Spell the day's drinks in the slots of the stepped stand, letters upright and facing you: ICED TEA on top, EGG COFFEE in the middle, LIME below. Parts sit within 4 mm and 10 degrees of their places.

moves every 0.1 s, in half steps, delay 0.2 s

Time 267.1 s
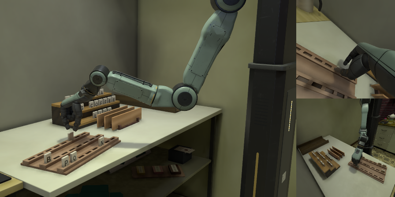C512 R421600583495600502411495545007t520538649i521575650m508552590r487549579e536564571

R496526493t500505500i500496500
R497524495
R501518497t500505500i500496500
R500510500500500500500t500504500i501496500
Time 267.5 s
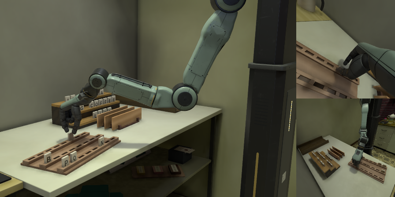C512 R420603582495600502410495544005t520539649i521574650m508552590r487549579e536564571

R500506500t500504500i501496500
Rt499504500i500496500
Rt500502499i500499499
R500498500t500505498i500495498m500500498r500500498
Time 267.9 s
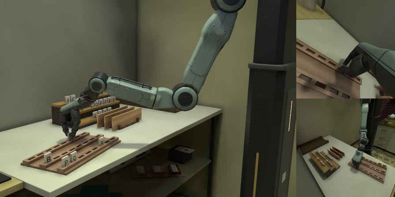C512 R420606582495600502410495544000t520544649i522569650m508552590r487549579e537564571

R500488500t501506498m500499496r500500496
R501478502i501494498
R500472504500496500500m500500496r500500497
R501474509500490500500m500500496r500500497
